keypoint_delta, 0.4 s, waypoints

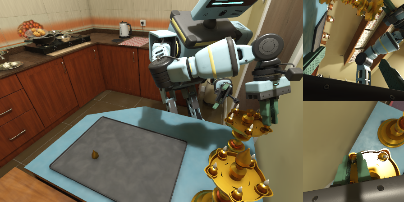R 346 307 345, 16 88 -44, -95 1 -31, 14. L 361 456 697, -56 -21 -80, 25 -96 8, 110. Base. Camera 578, -1 56 83, 100 1 0

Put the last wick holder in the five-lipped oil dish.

R500510499487500497513499505 L500500500 B500500500
